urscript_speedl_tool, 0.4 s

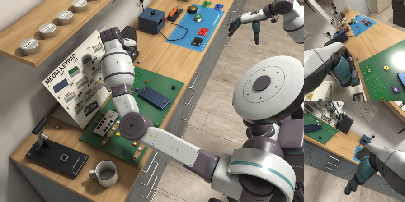R 486 862 1161, 0 100 0, -86 0 51, 119, tips 21 -14 152, 30 130 154, 6 130 155. L -111 986 1116, 0 100 -1, -40 0 -92, 21, tips 24 -29 133, 25 -87 135, 9 -54 93. Camera 1097, 1 77 64, 100 -1 0

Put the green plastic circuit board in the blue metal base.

speedl(in_tool([0.000, 0.000, 0.000, 0.00, 0.00, 0.00]), a=5) # right
rq_move(0) # right
set_thumb([0.000, 0.000, 0.000]) # right
set_index([0.000, 0.000, 0.000]) # right
set_middle([0.000, 0.000, 0.000]) # right
speedl(in_tool([0.037, -0.024, 0.108, 0.00, 0.00, 0.07]), a=5) # left
rq_move(210) # left
set_thumb([0.000, 0.000, 0.000]) # left
set_index([0.000, 0.000, 0.000]) # left
set_middle([0.000, 0.000, 0.000]) # left
